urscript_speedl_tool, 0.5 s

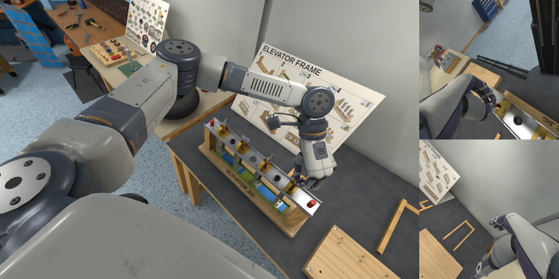R 580 148 -54, 0 100 0, 56 0 83, 96, tips 15 -12 123, 21 106 124, 4 106 125, -13 107 122, -28 104 102. L 252 479 231, 0 100 0, -26 0 97, 0, tips 17 -42 123, 23 -58 125, 5 -54 124, -10 -41 57, -22 -41 52. Base. Camera 704, 0 79 62, 100 0 0

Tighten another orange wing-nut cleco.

speedl(in_tool([0.000, 0.000, 0.000, 0.00, 0.00, 0.00]), a=5) # right
rq_move(0) # right
set_thumb([0.000, 0.000, 0.000]) # right
set_index([0.000, 0.000, 0.000]) # right
set_middle([0.000, 0.000, 0.000]) # right
set_ring([0.000, 0.000, 0.000]) # right
set_little([0.000, 0.000, 0.000]) # right
speedl(in_tool([0.001, -0.002, 0.002, 0.00, 0.00, 2.19]), a=5) # left
rq_move(255) # left
set_thumb([0.000, 0.013, 0.006]) # left
set_index([0.001, -0.006, 0.002]) # left
set_middle([0.001, -0.009, 0.005]) # left
set_ring([-0.001, -0.002, -0.002]) # left
set_little([-0.001, -0.002, -0.002]) # left
set_base([0.000, 0.000, 0.000])
